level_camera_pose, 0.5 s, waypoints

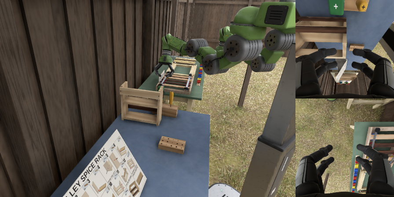R 606 445 1638, -2 100 5, -96 -4 26, 60, tips 19 -38 146, 18 38 147, -18 38 146, -18 -38 147. L 119 459 1295, -11 91 -41, 97 0 -26, 35, tips 18 25 131, 18 -26 131, -18 -26 131, -18 26 130. Base. Camera 790, 1 43 90, 100 -3 0
R652611659498600505404496526060t500500500i500500500m500500500r500500500 L530615574489591459597500474035t500500500i500500500m500500500r500500500 B500500500

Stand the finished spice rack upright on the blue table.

done
